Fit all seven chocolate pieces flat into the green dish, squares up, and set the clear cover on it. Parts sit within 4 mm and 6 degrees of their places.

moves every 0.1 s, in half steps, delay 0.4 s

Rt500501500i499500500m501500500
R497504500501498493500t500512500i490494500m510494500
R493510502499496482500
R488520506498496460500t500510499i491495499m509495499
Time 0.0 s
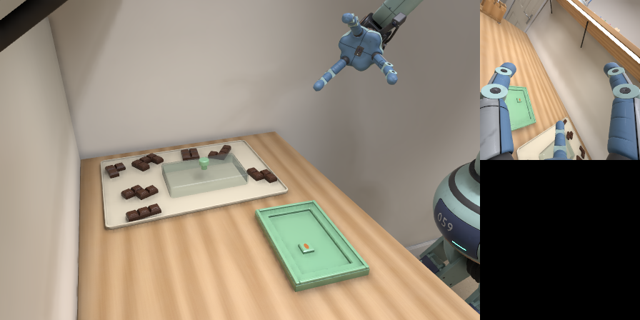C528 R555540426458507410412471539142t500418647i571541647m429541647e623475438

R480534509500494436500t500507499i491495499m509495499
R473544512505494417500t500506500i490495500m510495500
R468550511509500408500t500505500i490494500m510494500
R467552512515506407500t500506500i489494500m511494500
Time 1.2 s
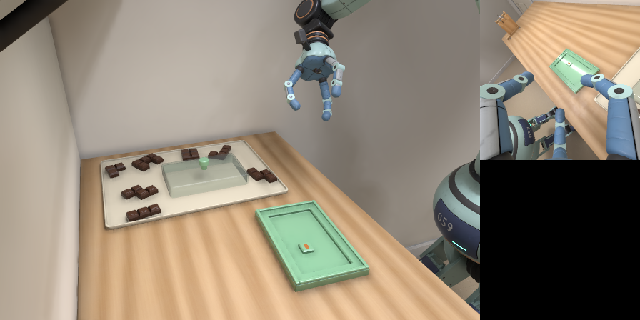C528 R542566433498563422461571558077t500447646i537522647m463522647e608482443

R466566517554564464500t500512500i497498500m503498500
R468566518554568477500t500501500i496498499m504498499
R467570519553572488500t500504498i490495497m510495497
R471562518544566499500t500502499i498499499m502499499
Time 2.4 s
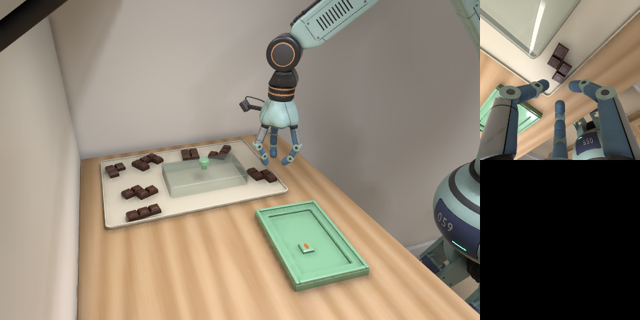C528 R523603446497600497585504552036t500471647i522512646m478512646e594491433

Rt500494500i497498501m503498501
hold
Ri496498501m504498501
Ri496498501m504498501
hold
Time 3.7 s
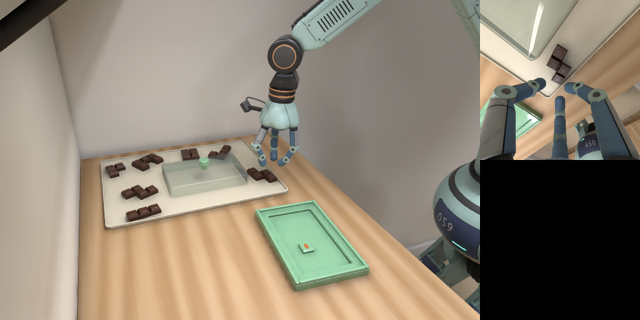C528 R523604446497600498586504551027t500466647i514508648m486508648e594491433

R505522509
R502528507
R502530504
R502530501
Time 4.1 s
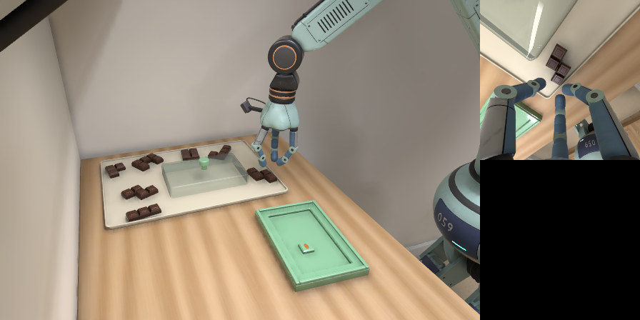C528 R524605447497600498586504551023t500466647i510506647m490506647e594491433

R500524500
R498516499
R495508496500506500500
R492502494500512500500
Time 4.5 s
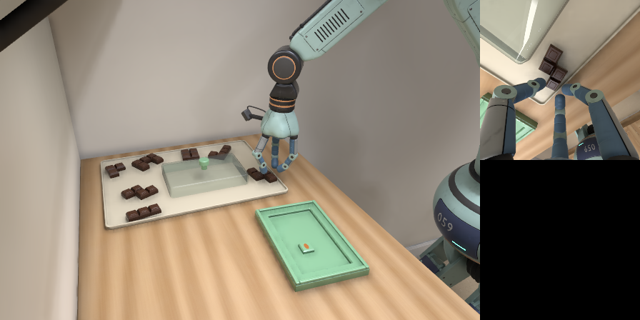C528 R524611448497600498586503551022t500466647i510506647m490506647e591493434

R491500493500512500500
R489500494500512500500
R489500494500514500500
R489500494500512500500
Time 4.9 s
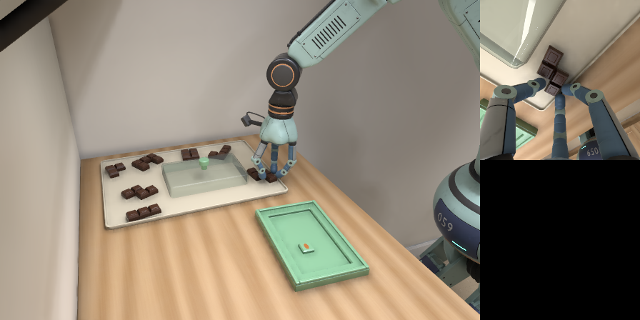C528 R523614447497600498587503549022t500466647i510506647m490506647e589495434

R492502497500508500500
R498504499
R502506501
R502508501
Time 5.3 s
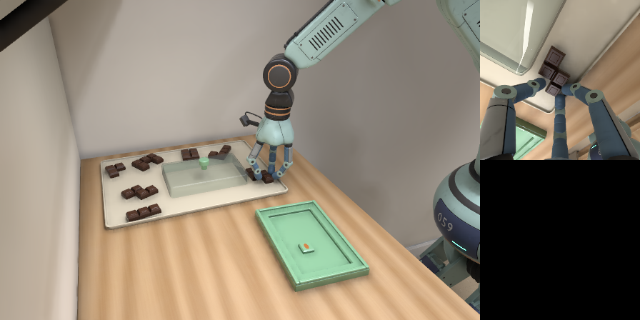C528 R521614446497600499592503540022t500466647i510506647m490506647e588496433

R502506501
hold
R500500500
hold
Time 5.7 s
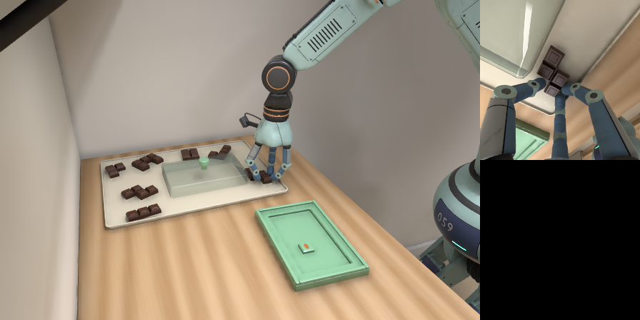C528 R521615446497600499593503537022t500466647i510506647m490506647e587496433

Rt500507501
Rt500505502
Rt500506501
Rt500507500
Rt500509499i500499499m500499499
Ri500497499m500498499
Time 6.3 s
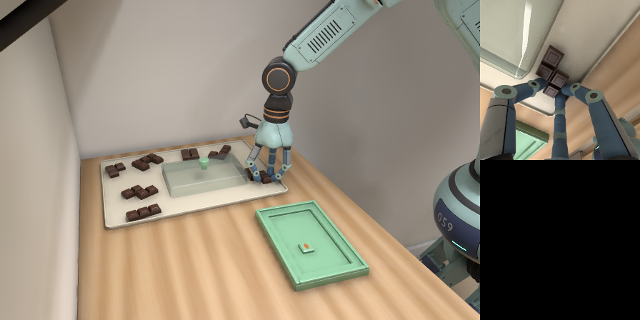C528 R521615446497600499593503538021t500468647i510506647m490506647e587497433

Ri499496498m500496498
Ri499494498m500494498
Ri499492497m500492498
hold
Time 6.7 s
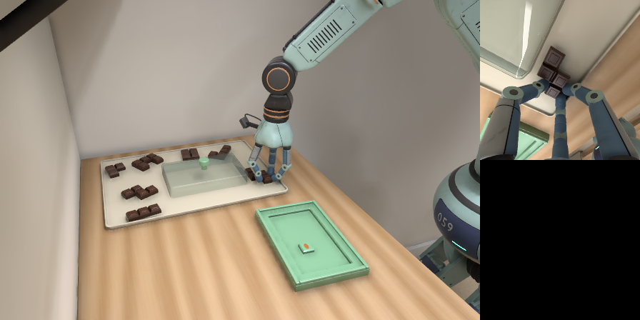C528 R521615446497600499593503538019t500472649i510508647m490507647e587496433

hold
Rt500495499i500499501m501499501
Rt500496498i499498501m502499501
Rt500496498m503499500
Rt500495498i499498500
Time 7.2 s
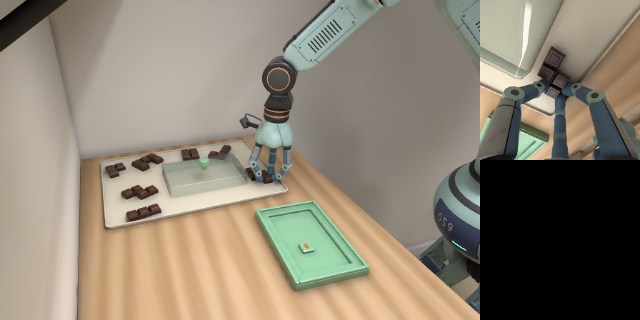C528 R521615446497600499593503538019t500472649i510506646m489506646e587496433

Rt500492500m500500499
Rt500494501i501500500m499501500
Rt500498502i501501500m498501500
hold
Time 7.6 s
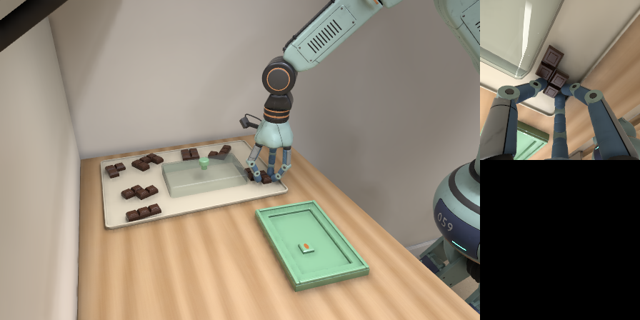C528 R521615446497600499593503538020t500467648i510505647m491505647e587497433

Rt500503500
Rt500504499i500501500
Rt500504498
hold
hold
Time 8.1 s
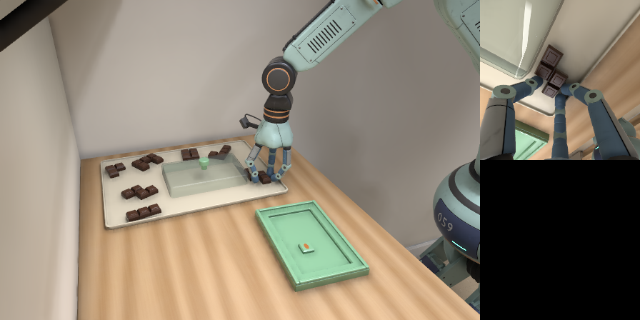C528 R521615446497600499593503538025t500461649i510505647m490506647e587497433

R500502500
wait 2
Ri501500500
Ri501501500
hold
Ri501501500
hold
Rt500507500
Rt500505501
Rt500506501i500499500m499500501
Rt500505501i499499500
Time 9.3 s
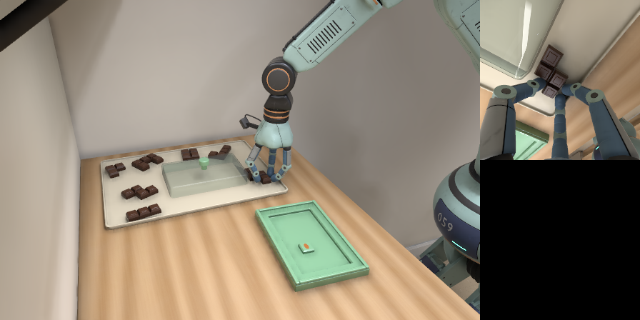C528 R521615446497600499593503538023t500465647i510506646m490506646e587497433

Rt500505501i499498501m499499501
Rt500507500i498497500m499498500
Rt500510499
Rt500513496i498496499m500496499
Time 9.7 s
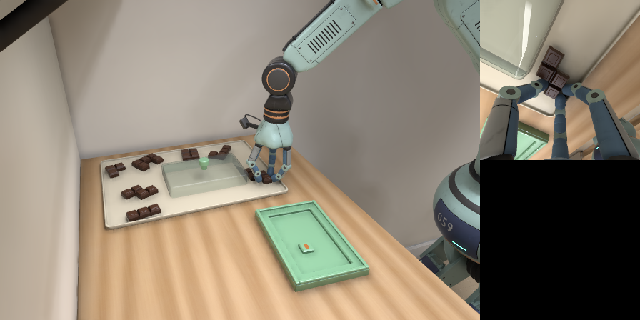C528 R521615446497600499593503538020t500470648i511507647m490506647e587497433

Rt500515495i499495498m500496498
hold
Rt500510496i501498499m501498499
Rt500514495m502496499
Rt500514494m502493498
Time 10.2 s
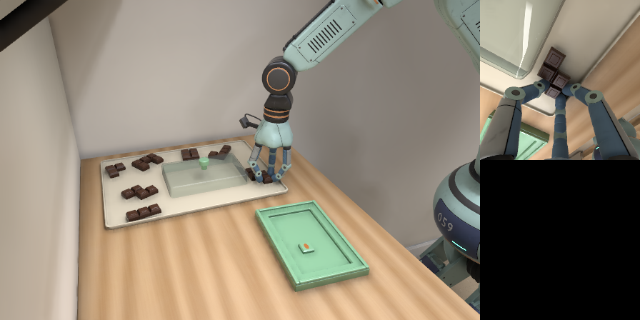C528 R521615446497600499593503538019t500473650i510507648m489507648e587496433

R500500500t500514494m502491498
R501484498t500515494m503491498
R502466494502496504500t500515494i500496499
R507448478505482519500
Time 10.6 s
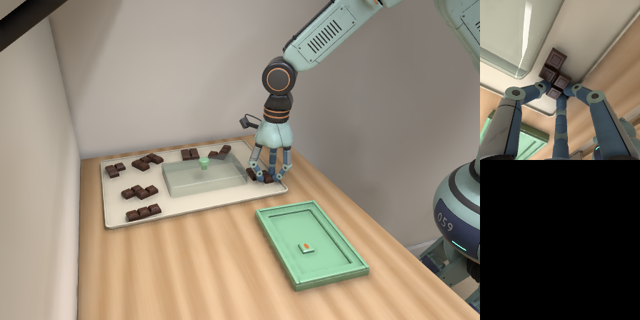C528 R521615446497600499593503538019t500475649i510509647m490509647e587497433

R516440457507468536500
R524444435509456543500
R529458418513448541500
R529470406513442528500
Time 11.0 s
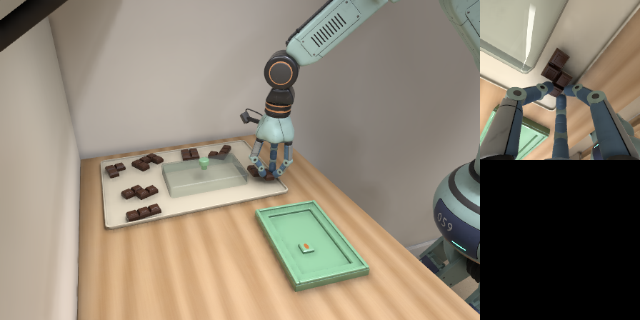C528 R521610445494600500591505540016t500480647i510510647m490509648e589494433

R531480400513440513500
R529488396513440503500
R530494391513440500500
R532502392512438497500
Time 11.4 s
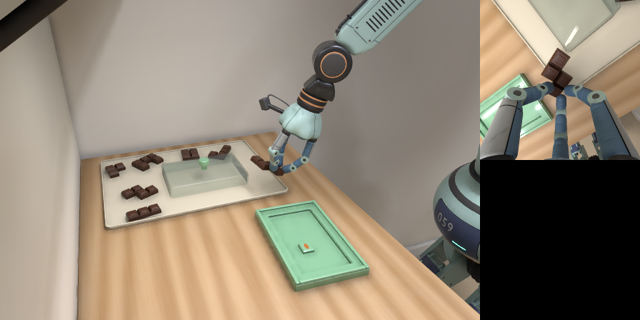C528 R526599429465594500566525571016t500480647i510511647m490509648e608481426

R529506396515438491500
R523512403516438477500
R517520414517442460500
R512528430515450456500
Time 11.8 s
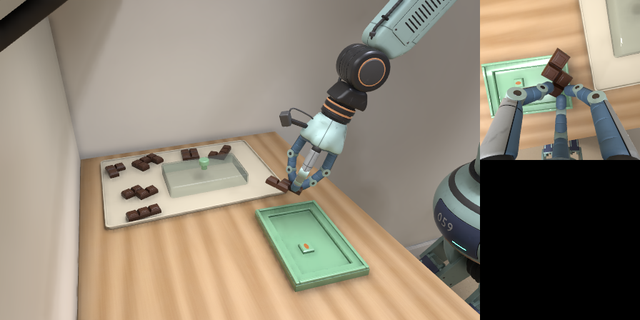C528 R532597406463593493526517595016t500480647i510511647m490509648e615478421

R507534452513462462500
R504534475506476477500
R503530490502490491500
R503516500500498497500
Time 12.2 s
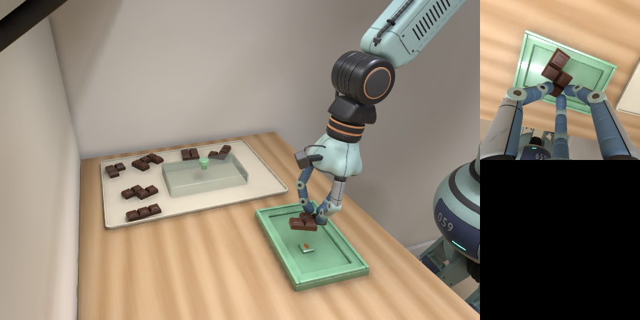C528 R538601386487599493483504599016t500480647i510511647m490509648e609482415

R500504500
hold
hold
hold
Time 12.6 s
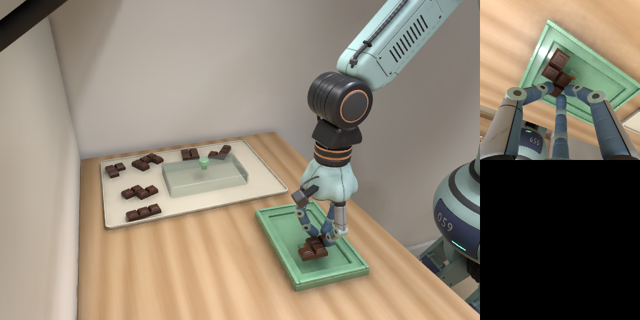C528 R539607381502600497469503595016t500480647i510511647m490509648e599489409

R500500500501498506500
R501502496503496512500
R501504493504496514500
R499506492504496514500
R498508496503496510500
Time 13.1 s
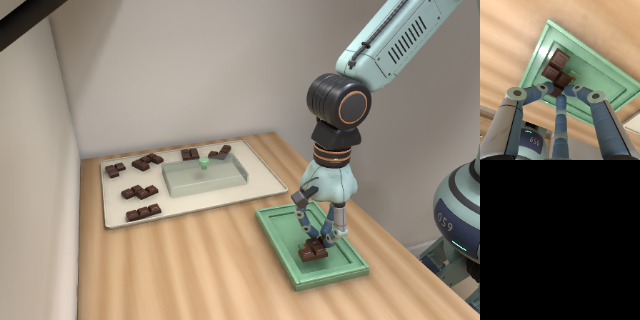C528 R539607381502600497469504595016t500480647i510511647m490509648e599490408

R498508499
R500510500
R501510498
R501508498
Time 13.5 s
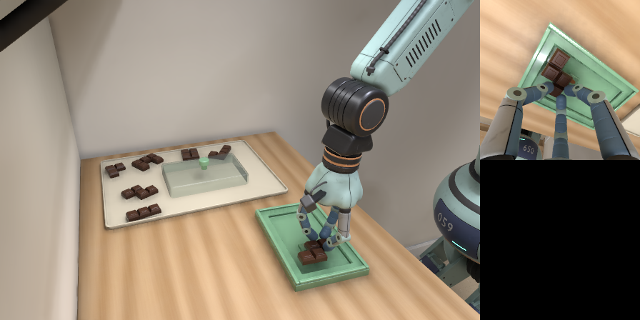C528 R538609379492600500466498594016t500480647i510511647m490509648e601488408

R500508500
R502510501
R502510501
R500506500
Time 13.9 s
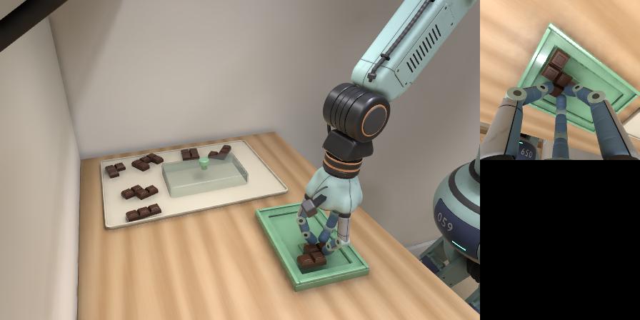C528 R538611379492600500465497594016t500480647i510511647m490509648e600489407

hold
hold
Rt500494499i504496499m495499499
Rt500496499i507496500m494497500
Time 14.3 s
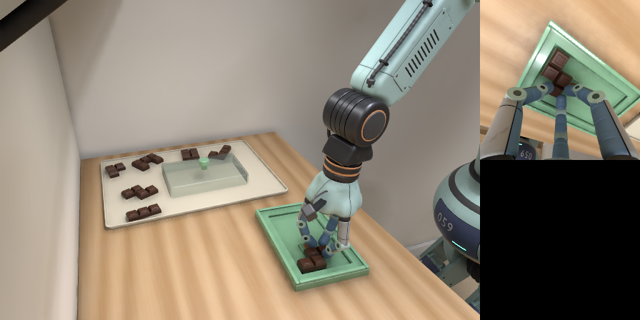C528 R539613379492600500465497594016t500480647i510510647m490509648e600490407

Rt500496499i507496500m493496500
Rt500495498i506496499m495499499
Rt500492500m496501499
Rt500490501i500497499m500503499
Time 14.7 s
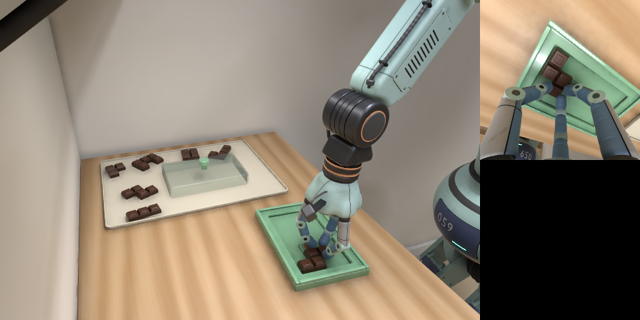C528 R538613379492600500465497594019t500476646i512509647m488508647e599490407

R498502499t500492502i496497500m503502500
Ri496499500m504501500
Ri495500500
Ri495501500
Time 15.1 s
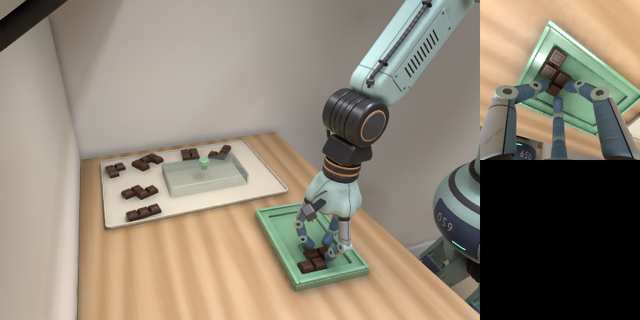C528 R538613380492600500466497594030t500469645i517507646m482506646e599490407

Ri495500500
Ri498500500
R500496500i501499500
R500484500i503499500
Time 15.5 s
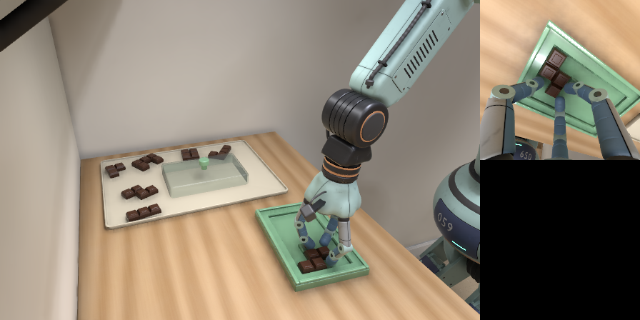C528 R538613379492600500465497594030t500463647i513508647m486508646e599490407

R500466503499500502500
R502440517497496510500
R504420537492488519500
R504424562491480531500
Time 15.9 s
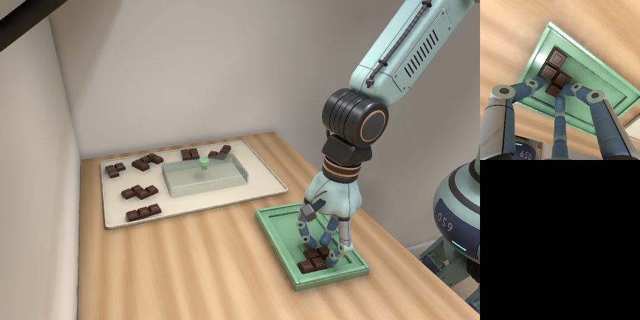C528 R538612379492600500465497594028t500463647i511508647m486508646e599490407

R503438587493476541500
R503454602503474535500
R503468609514472524500
R502480614522472515500
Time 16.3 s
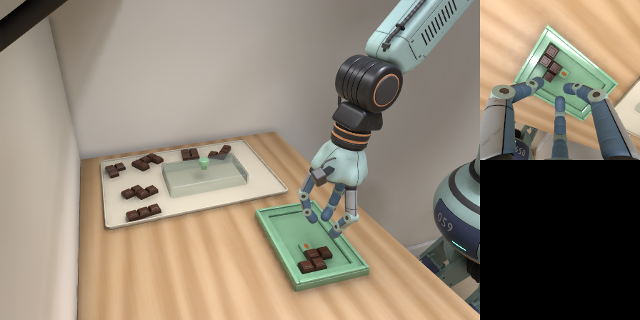C528 R538598385481598495460497592029t500463647i513507647m486508646e609482412

R501488608523476506500
R500496584519482502500
R499500553513488500500
R500500526
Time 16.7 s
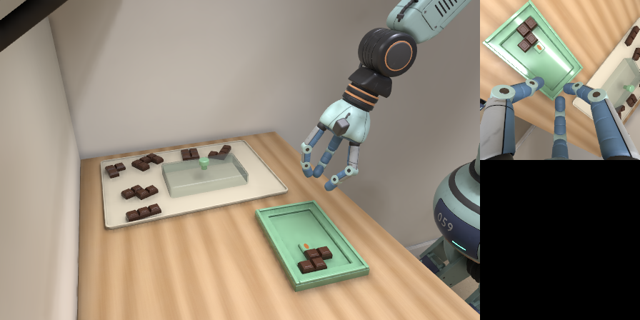C528 R539589407460591492444483581029t500463647i513507647m486508646e626474423

R499500507
hold
hold
B501499500
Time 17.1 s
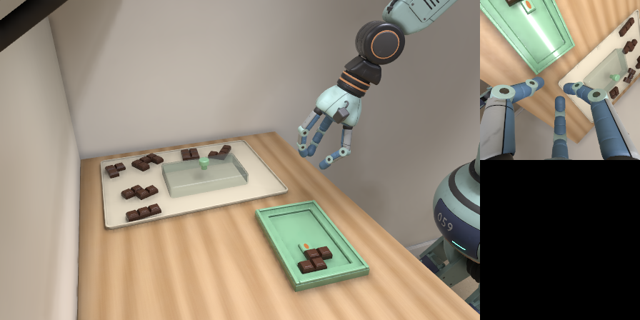C528 R539588423460591497435473571029t500463647i513507647m486508646e629473425

B503495502
B506490504
B510485505
B513480506
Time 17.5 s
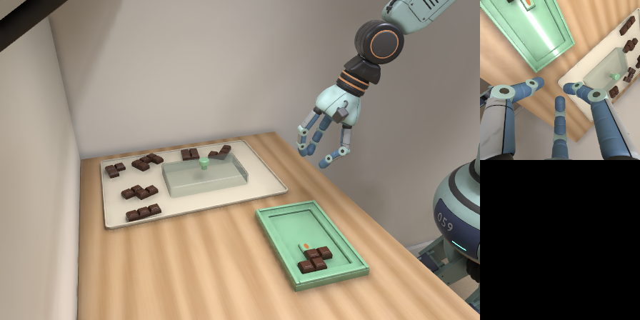C528 R539588423460592498435473571029t500463647i513507647m486508646e629473425

B516476508
B518473510
B520469511
B521467512
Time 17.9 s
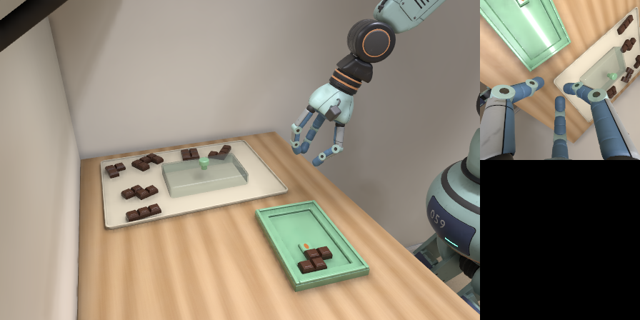C528 R535588426460591497434473570029t500463647i513507647m486508646e626473428

B522465512
B523464512
B524465513
B523466513
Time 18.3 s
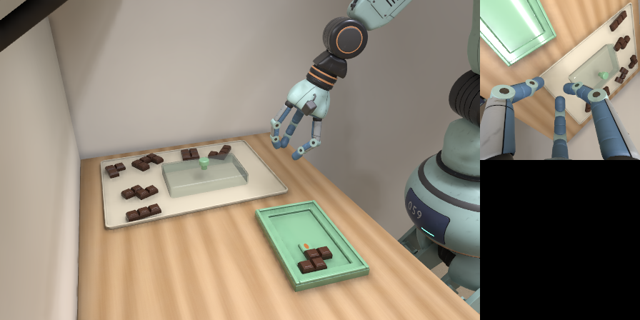C528 R524588433460592496432473568029t500463647i513507647m486508646e616473437

B522466512
B521468511
B519471510
B516475509
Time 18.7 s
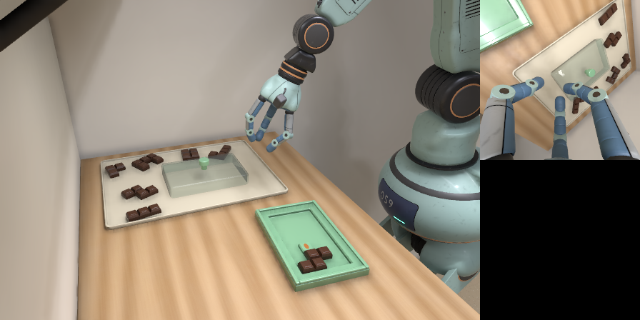C528 R510588441460592494429473565029t500463647i513507647m486508646e602473449

B513479507
B511483506
B508488504
B505493503
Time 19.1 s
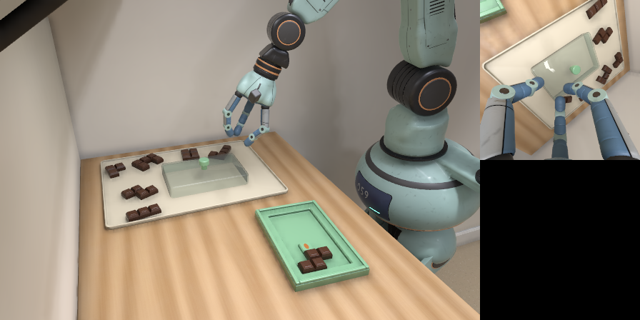C528 R498588448460592493427473563029t500463647i513507647m486508646e588473459

hold
hold
hold
hold
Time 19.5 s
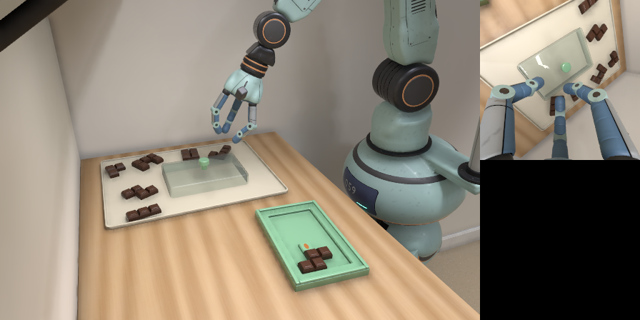C528 R492588451461592492426473562029t500463647i513507647m486508646e581473465

hold
R498500506502498494500
R497500513506494487500
R493502535510488475500
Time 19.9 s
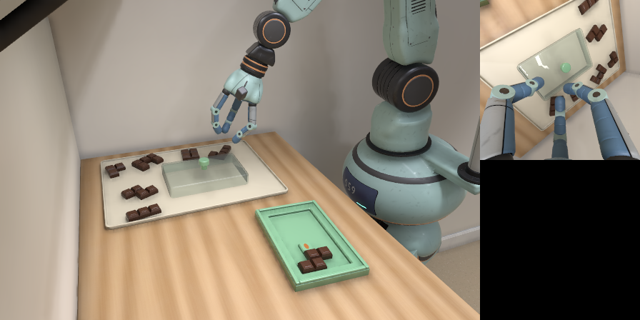C528 R492588451460592492426473561029t500463647i513507647m486508646e581473465

R488508560515482468500
R486516586516474480500
R484526600515470491500
R487540597510470485500
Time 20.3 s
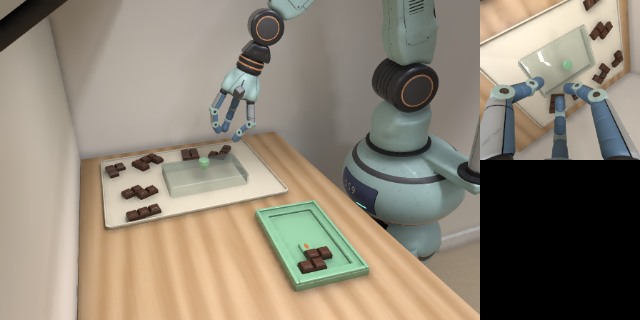C528 R492588453467594494422477558029t500463647i513507647m486508646e579473465

R487554584507472475500
R489560555502480471500
R493560528500488474500
R497548513501494486500
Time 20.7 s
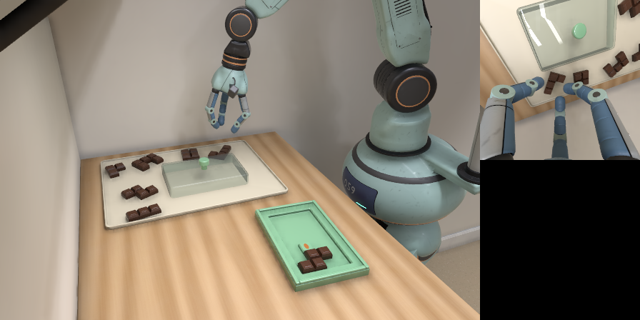C528 R489592473483599499409485539029t500463647i513507647m486508646e569476467

R500532503
R501516498
hold
hold
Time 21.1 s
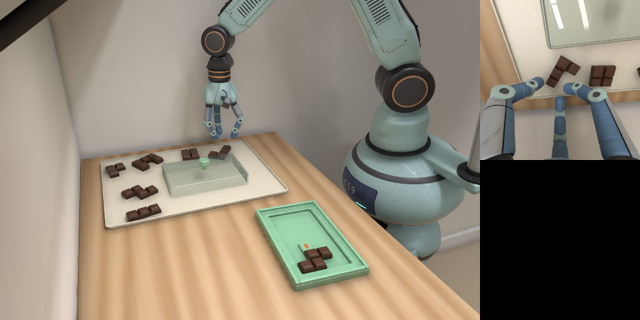C528 R488604483502600499404502527029t500463647i513507647m486508646e552485471

hold
Ri497499500m504498500
hold
Rm503498500
Ri499499500
hold
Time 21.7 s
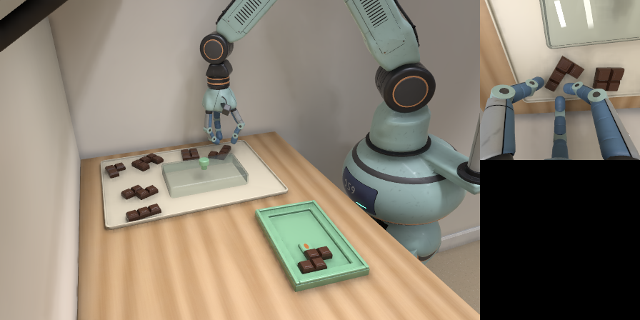C528 R488608483503600499403503526029t500463647i513507647m486508646e549487472

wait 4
R499510502
R499520502
R499526502
R498528499
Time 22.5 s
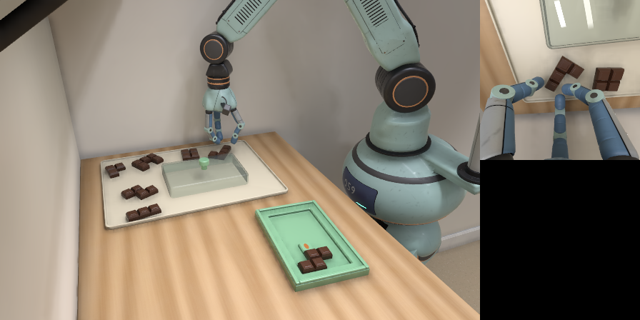C528 R488608483503600499403503526024t500463647i510506647m490506646e549487472

R500524500
R500516500
hold
hold
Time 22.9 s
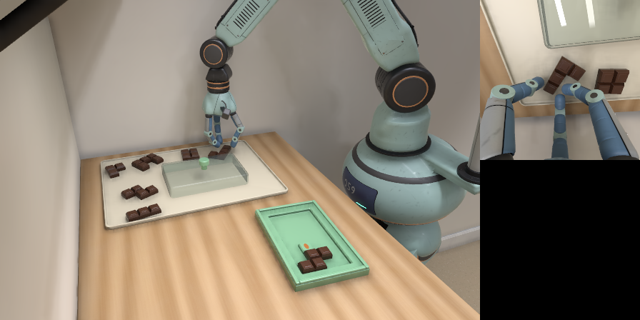C528 R488612484503600499403503526024t500463647i510506647m490506646e547489472

hold
Rt500506501
hold
Rt500506501
